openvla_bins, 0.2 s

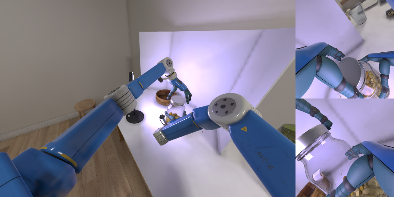R 191 98 673, 7 -44 89, 100 4 -6, 96, tips 15 -19 119, 21 109 123, 4 107 125. L 188 7 612, 0 84 55, -94 -18 28, 96, tips 16 14 122, 21 -106 124, 4 -106 126. Base. Camera 1344, 0 -84 -55

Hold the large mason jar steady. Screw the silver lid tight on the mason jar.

128 128 128 128 128 128 255 128 128 128 128 128 128 128 128 128 128 128 128 128 118 121 254 128 128 128 128 128 128 128 128 128 128 128 128
